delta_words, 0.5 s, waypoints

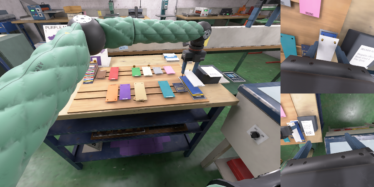R 561 92 607, 0 100 0, 97 0 24, 110. L 287 330 586, 0 100 0, 100 0 10, 57. Camera 401, 0 65 76, 100 1 0

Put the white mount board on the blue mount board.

R right 0 tipaway 0 L down 39 away 1 tipaway 0 close 4
